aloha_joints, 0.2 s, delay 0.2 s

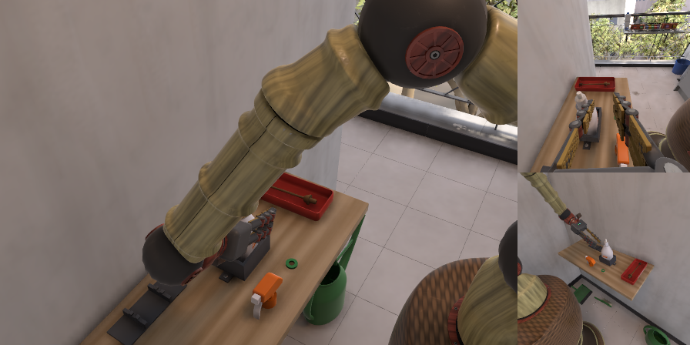R joints -10 7 45 93 -52 76 -32, 467 -138 1051, -21 -82 -53, -97 25 0, 39. Torso joints 261. Base. Camera 316 489 1715, 17 -74 -65, -98 -20 -2
[-0.176, 0.125, 0.788, 1.627, -0.914, 1.325, -0.551, 0.30, 0.261, 0.000, 0.000, 0.000]

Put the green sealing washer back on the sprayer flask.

[-0.061, -0.022, 0.794, 1.750, -0.759, 1.064, -0.659, 0.30, 0.261, 0.000, 0.000, 0.000]
